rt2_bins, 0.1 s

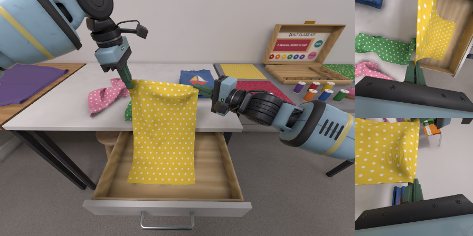R 659 -70 936, 68 73 -8, 5 6 100, 2. L 634 152 964, 9 -13 -99, -100 2 -9, 2. Base. Head 0 42. Camera 240 0 1173, 74 0 -67, 0 -100 0

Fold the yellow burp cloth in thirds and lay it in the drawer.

0 129 128 127 128 128 128 255 130 128 127 128 128 128 255 128 128 128 128 128
